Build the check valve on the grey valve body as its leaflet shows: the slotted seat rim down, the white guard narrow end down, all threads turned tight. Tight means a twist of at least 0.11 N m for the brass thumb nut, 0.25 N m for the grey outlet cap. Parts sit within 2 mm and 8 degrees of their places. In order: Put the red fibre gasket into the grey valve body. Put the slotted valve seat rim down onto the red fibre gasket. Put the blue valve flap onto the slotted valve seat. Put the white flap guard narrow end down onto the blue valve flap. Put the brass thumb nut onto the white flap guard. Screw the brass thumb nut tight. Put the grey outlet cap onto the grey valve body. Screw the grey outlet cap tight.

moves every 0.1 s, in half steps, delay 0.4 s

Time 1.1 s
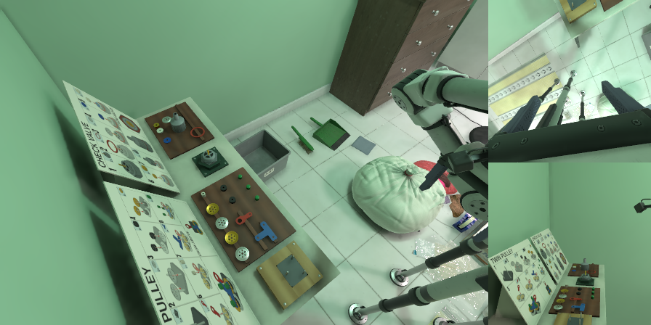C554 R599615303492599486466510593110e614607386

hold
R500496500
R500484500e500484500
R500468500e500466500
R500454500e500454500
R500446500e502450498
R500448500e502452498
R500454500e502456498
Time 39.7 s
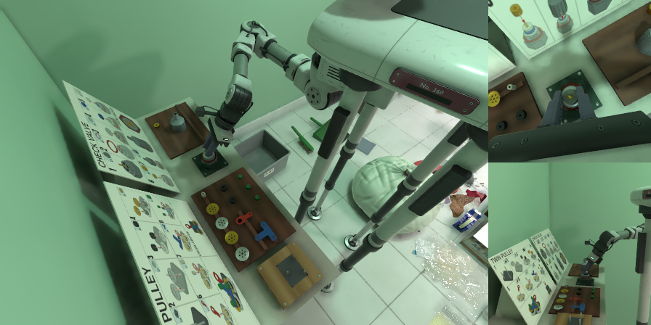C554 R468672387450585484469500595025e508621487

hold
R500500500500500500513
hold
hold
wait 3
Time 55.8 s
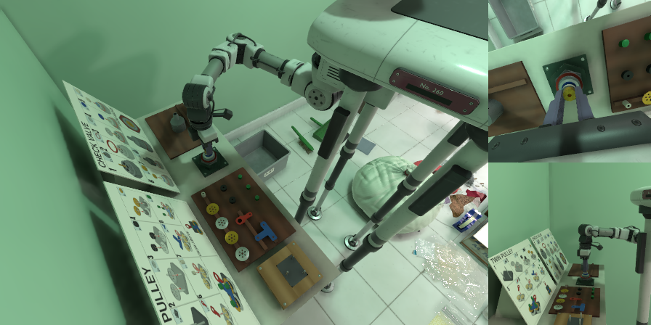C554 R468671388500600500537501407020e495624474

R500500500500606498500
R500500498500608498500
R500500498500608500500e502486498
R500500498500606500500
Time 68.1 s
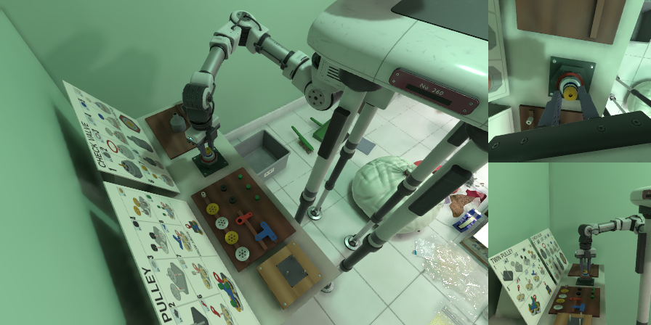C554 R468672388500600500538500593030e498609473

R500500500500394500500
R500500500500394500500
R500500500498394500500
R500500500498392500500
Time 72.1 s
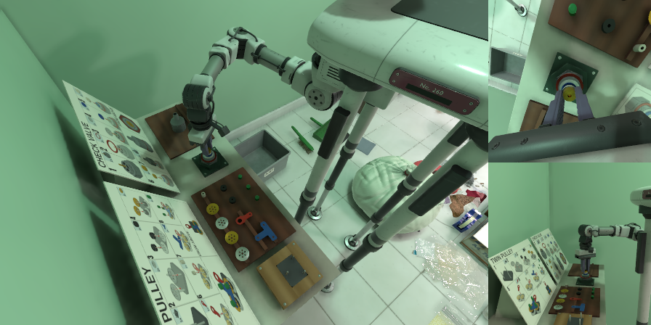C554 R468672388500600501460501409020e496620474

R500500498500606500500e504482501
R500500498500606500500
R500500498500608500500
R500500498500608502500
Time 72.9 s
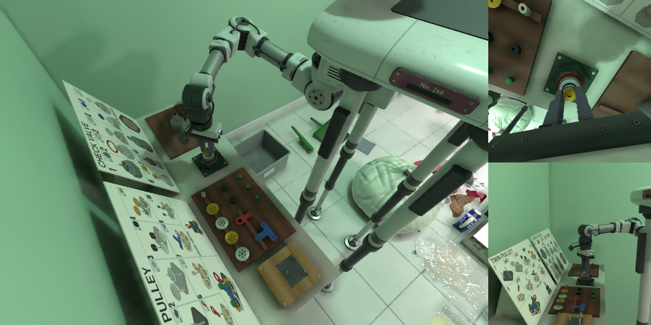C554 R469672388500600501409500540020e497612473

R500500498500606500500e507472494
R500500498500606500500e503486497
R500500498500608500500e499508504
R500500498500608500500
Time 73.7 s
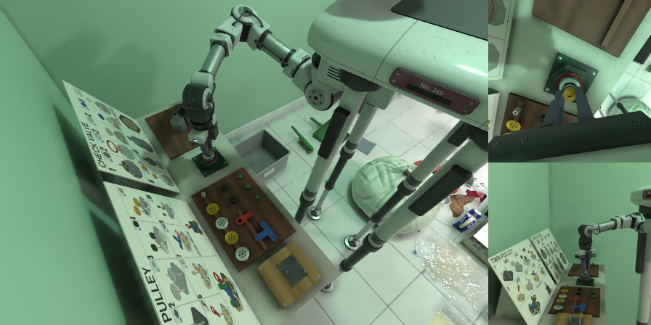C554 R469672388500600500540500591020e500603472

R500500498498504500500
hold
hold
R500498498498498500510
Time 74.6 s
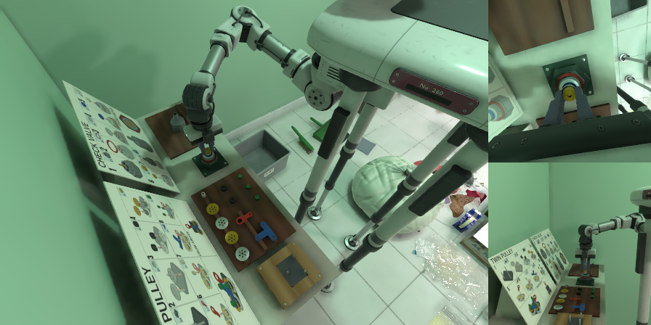C554 R469672388500600500584500554020e499603472

R500500500500416500500
R498500500500398500500
R500500500500394500500e491536504
R500500500498392500500
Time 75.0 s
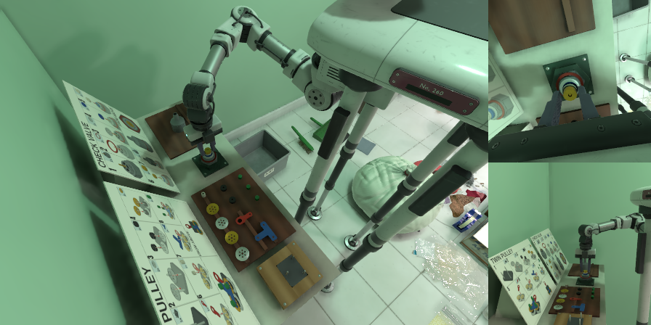C554 R469672388500600500583500556030e500604473

R500500500498392500500
R500500500500394500500
R500500500500394502500
R500500500500394500500
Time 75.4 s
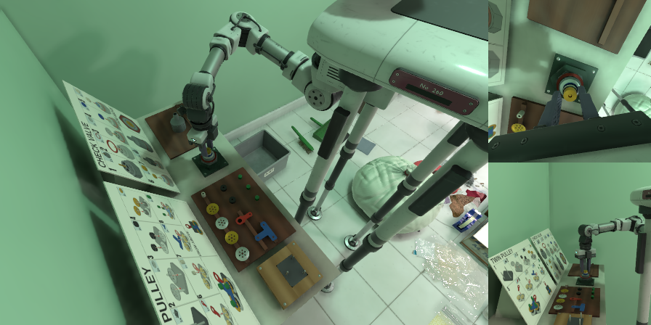C554 R468672388500600500529500596030e498609473

R500500502500392500500
R500500500498392500500
R500502500498394500500
R500500500500394500500
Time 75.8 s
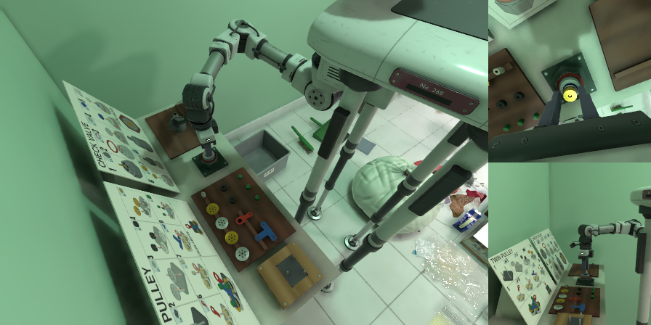C554 R468672388500600500453500588030e497615474

R500500500500392500500
R500500500500392500500
R500500500498394500500
R500500500498394500500
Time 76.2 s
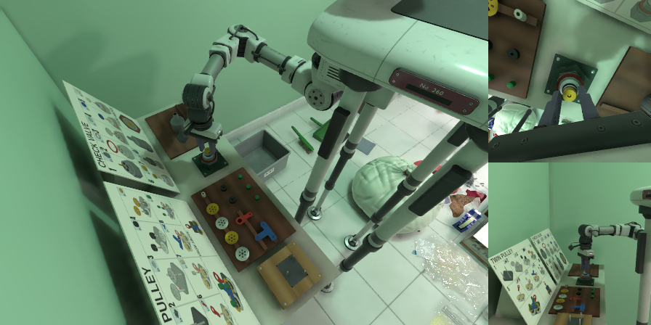C554 R468672388500600500402500520030e496620474

R500500500500394500500
R500500500500392500500
R500500500500392500500e498520500
R500500500498394500500e500500498
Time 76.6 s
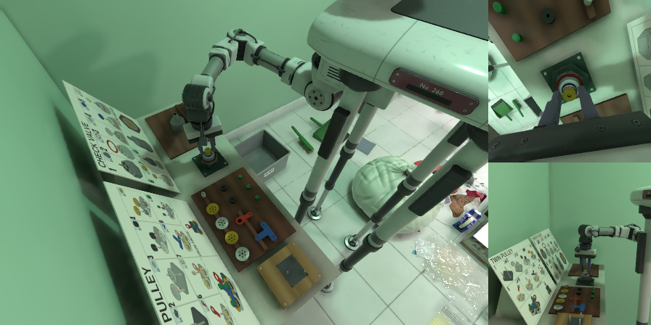C554 R468672388500600500412500453030e495623474

R500500500498394500500e502484500
R500500500500394502500
R500502500500400500500
R498500500500436500500
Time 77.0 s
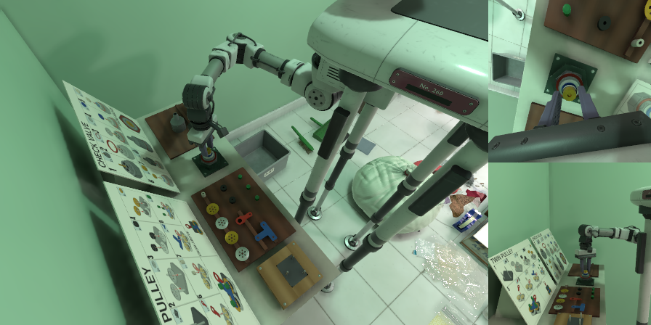C554 R469672388500600500481500402030e495626474

R500500500500476500500
hold
R500500500500500500469
hold
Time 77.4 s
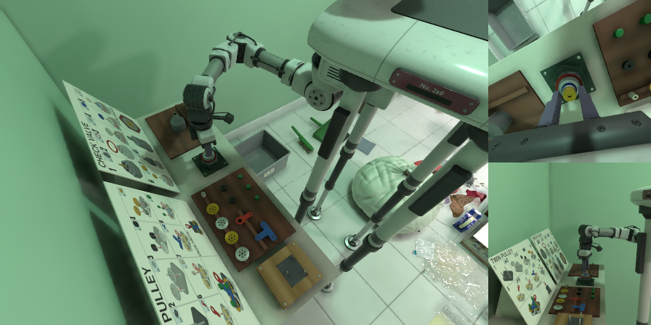C554 R468672388500600500551500414030e495626474

hold
hold
hold
hold
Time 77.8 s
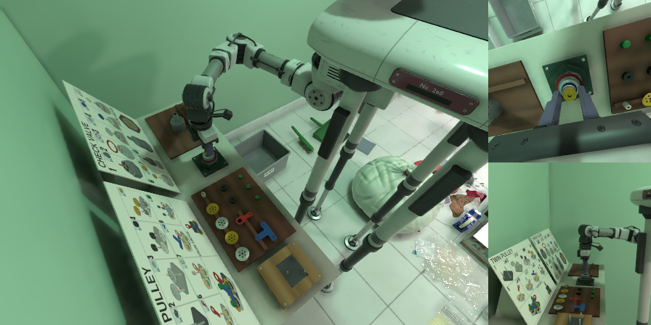C554 R468672388500600500555500416030e495626474

R500500500500544500500
R500500500500588500500
R500500500500608500500
R500500500500608500500
R500500500500608500500
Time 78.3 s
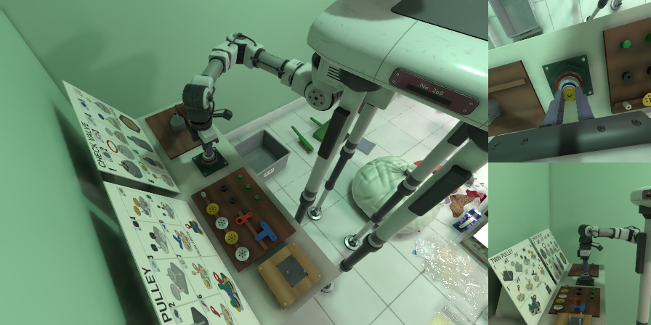C554 R468672388500600500555500416020e495626474

R500500500500608500500
R500500500500608500500
R500500500500608498500e502488498
R500500498500608498500
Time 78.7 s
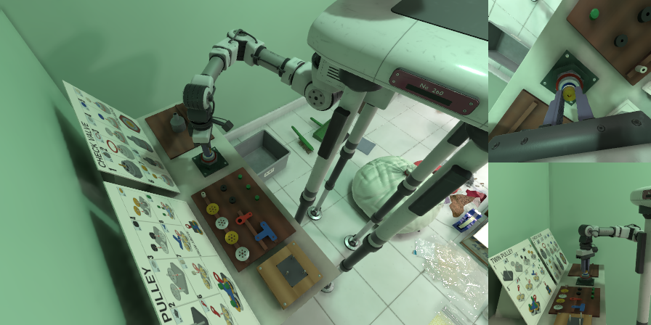C554 R468672388500600500478500403020e496621474

R500500498500608500500
R500500498500608500500
R500500498500608500500
R500500498500608500500
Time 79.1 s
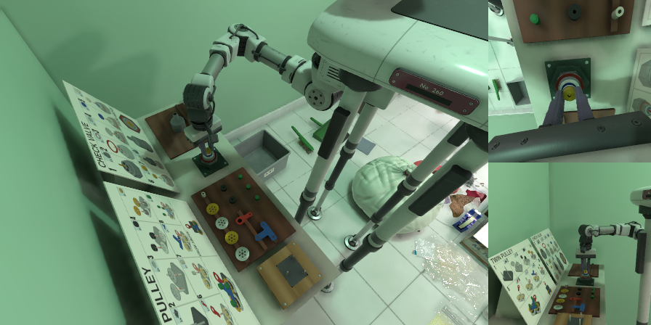C554 R468672388500600500415500448020e497617474

R500500498500608500500
R500500498500608500500e506478501
R500500498500608500500
R500500498500610500500
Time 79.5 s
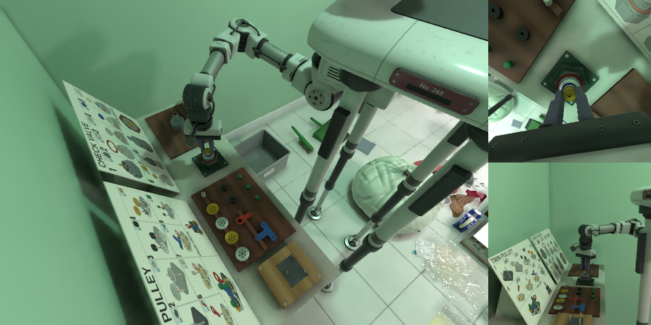C554 R469672388500600500401500514020e497613474

R500500498500606500500
R500500498498594500500e506482499
R500500498498578500500
R498500498498560500500
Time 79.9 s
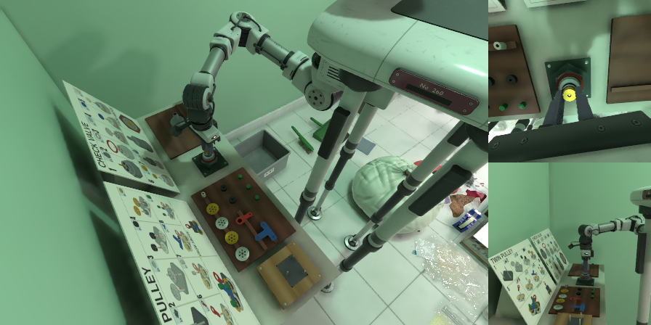C554 R469672388500600501449499586020e499605473

R500500498500544500500e498508500
R500500498500534500500e493526506
R500500498500528500500
R500500498498518500500
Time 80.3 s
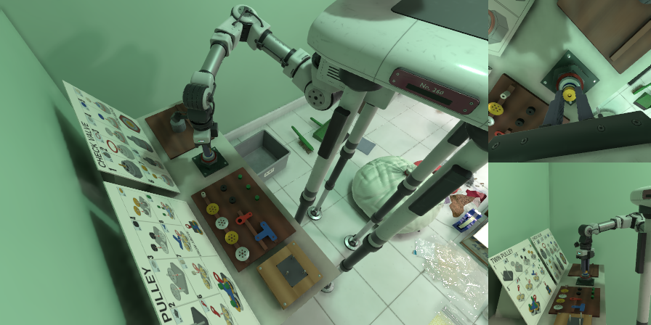C554 R469672388500600500510500599021e500601472

R500500498498510500500
R500500498500506498500
R500500498500506498500
R500500498500506500500
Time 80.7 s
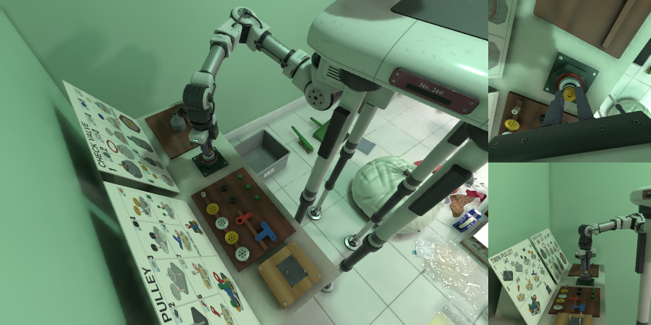C554 R469672388500600501531500595021e499604473

R500500498498506500500
hold
hold
R500500498500500500515
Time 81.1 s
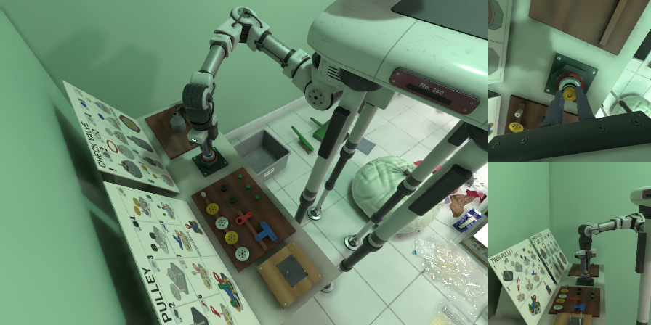C554 R468672388500600500536499593021e499604472

hold
hold
hold
hold
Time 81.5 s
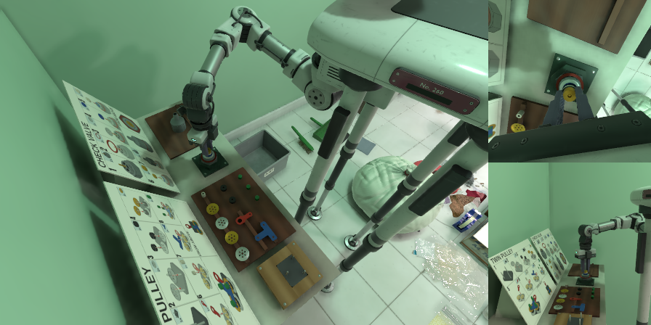C554 R468672388500600500538500592021e499604473

hold
hold
hold
R497486505500490500500
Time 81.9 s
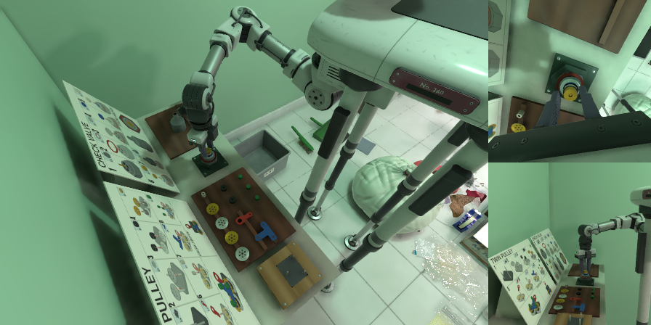C554 R468672388500600500538500592036e499603472

R491470512500474500506
R478462530498452500500
R465464545498434500512
R456472557500424500500
R449480565500418502519
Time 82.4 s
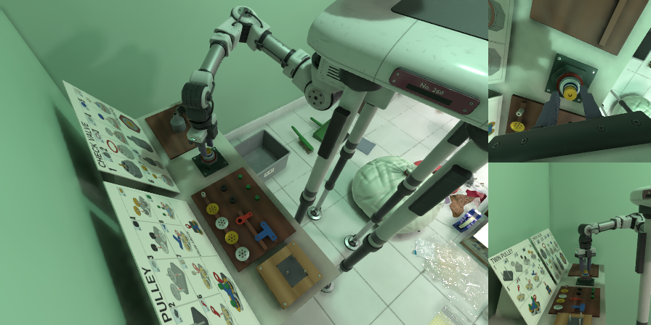C554 R468670388500600500533500594036e499603473

R446486568500416500500
R444490570500416500506
R446492570498416500500
R446492570498416502507
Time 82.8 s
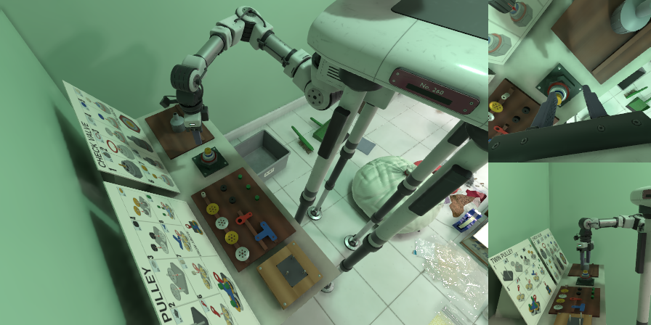C554 R459663400500600500478500597055e504607479

R446496570500416502500
R447500565500416502505
R450506561500418502500
R457512553500426502500
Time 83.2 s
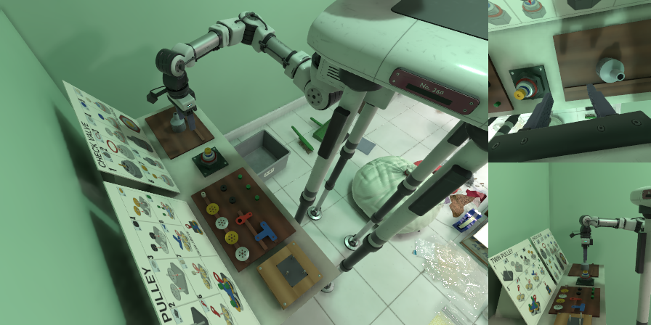C554 R447661415500600499426501567068e506613483

R472520537500442500500
R484524520500460500500
R494516508500480502500
R498506502
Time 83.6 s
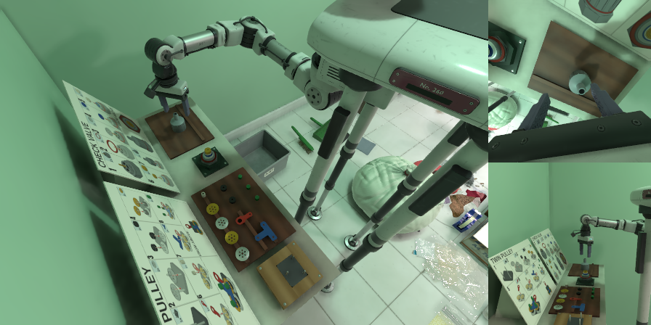C554 R437661427500600500402500520073e506616484

hold
R500500500500500500500
hold
R500502500
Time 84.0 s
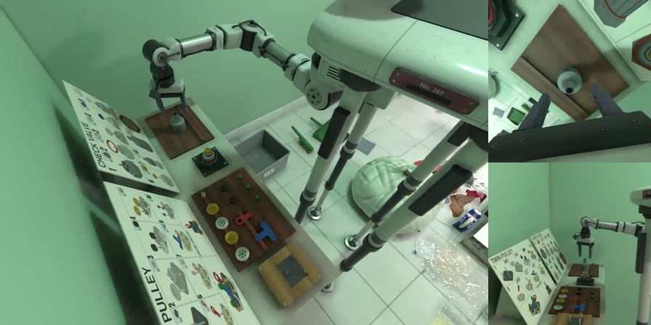C554 R434665431500600500400500496073e506619485

R500514500
R500528498
R498548498
R498560498
R498560500
R500550500
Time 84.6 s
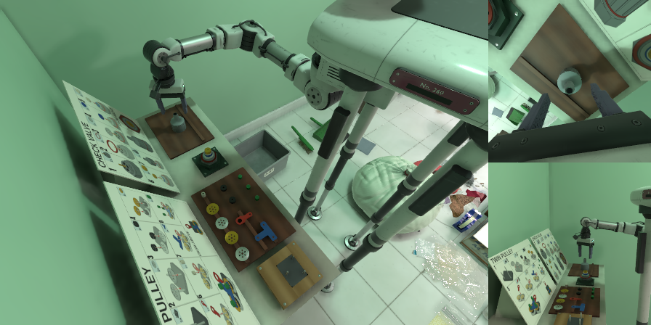C554 R434667431500600500400500496073e506621485

R500534500
R500520500e498518498
hold
hold
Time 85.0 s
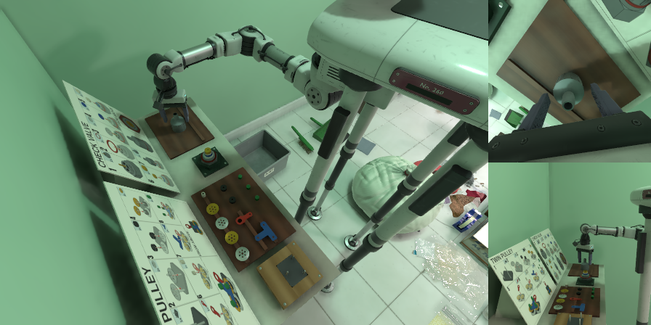C554 R434679431500600500400500496073e506626486

hold
R502500500500500500460
R500502500500500500460
R500502500500500500460
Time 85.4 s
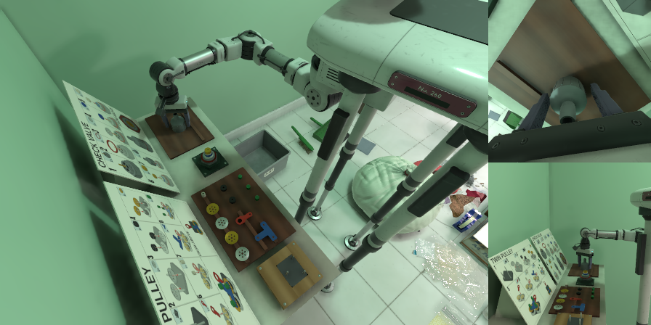C554 R434683430500600500400500496073e506629486

R500500500500500500460
R500500500500500500490
R500500500500500500490
R500500500500500500490
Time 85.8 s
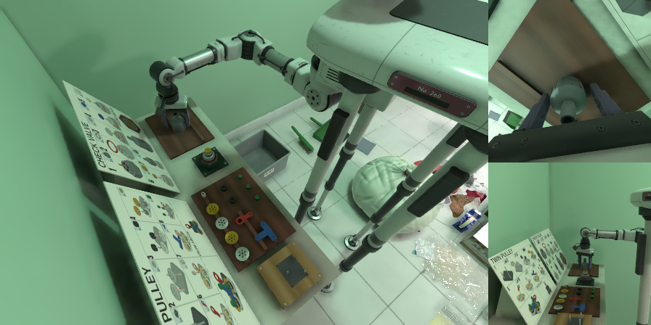C554 R434683430500600500400500496065e506629486

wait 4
R500480500500496500500
R503458497500488500500
R511432487500470500500
R520418473500452500500
R535424457500432500500
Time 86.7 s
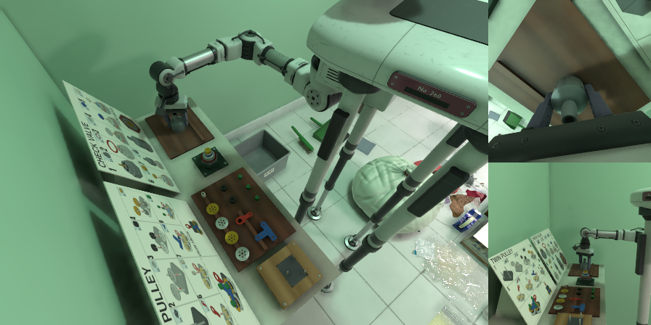C554 R434681430500600500400500495055e506628486

R545444445500418500500
R551466437500412500500e498464490
R552482433500412498500e495470489
R554492432500412498500
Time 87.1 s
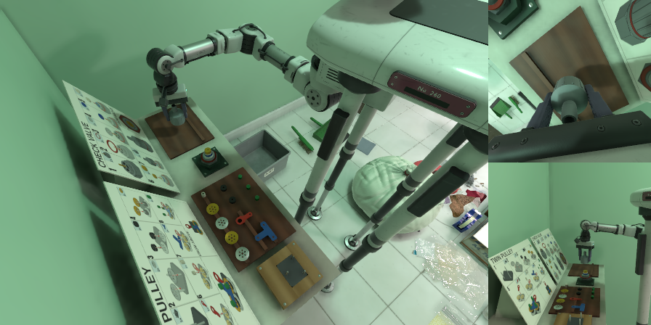C554 R438666425500600500407500462055e506621485

R554500432498412500500
R555502434498412500500
R555502434500412500500
R551504435500412500500e480488474
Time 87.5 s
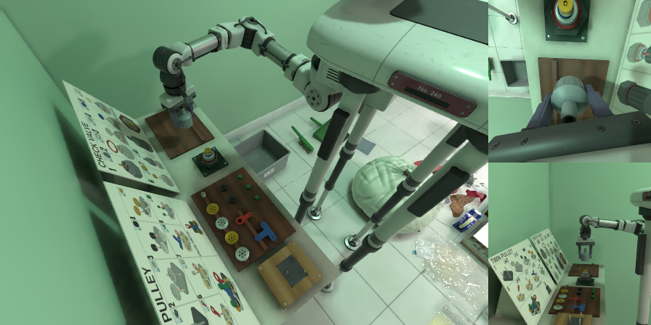C554 R448661413500600501442500418055e505616483

R547506438500412500500e482482475
R541510448500422498500e483492479
R534514459500436498500e481510482
R519516477498456500500
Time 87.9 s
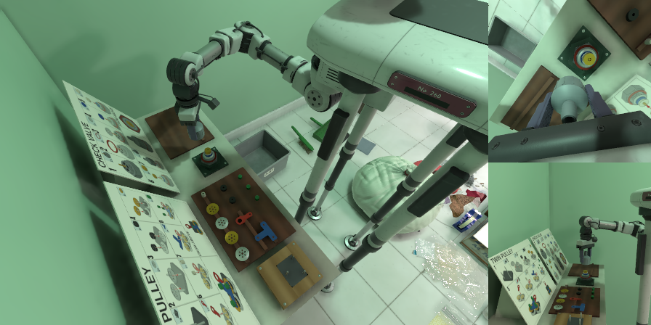C554 R460662399500600500504500400055e501618479

R508514490498474500500
R502508498
R500502498500496500500
hold
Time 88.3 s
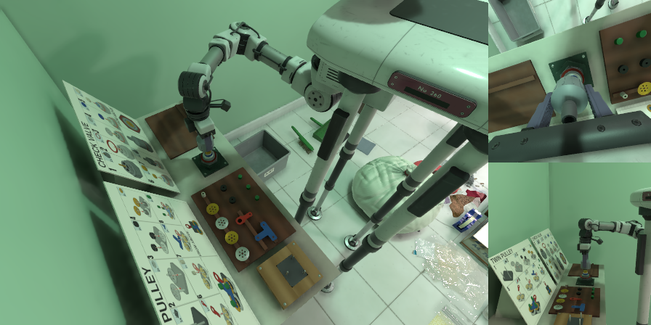C554 R468664389500600500554500416055e497616474

hold
R500514500
R500526500
R500532500
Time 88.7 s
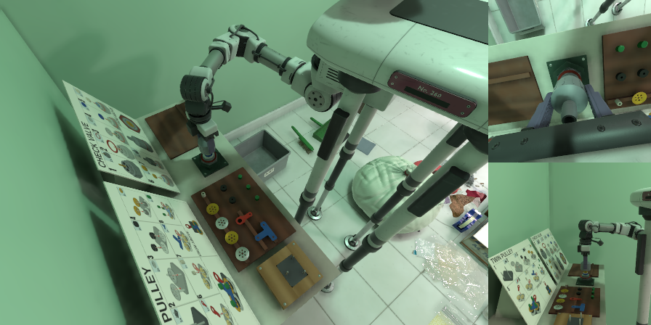C554 R468666388500600500561500421055e496618474

R500530498
R500524500
R500514500
R500508500
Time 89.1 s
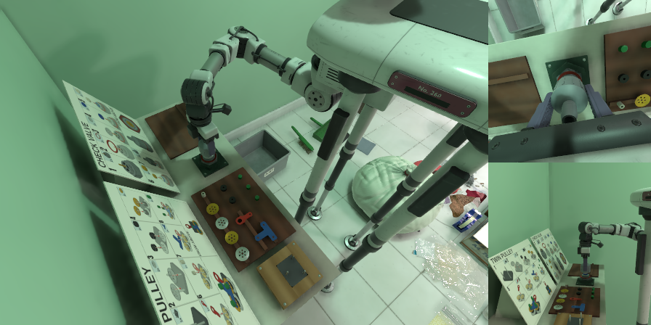C554 R468669388500600500561500421055e496620474

R500506500
R500504500
hold
hold
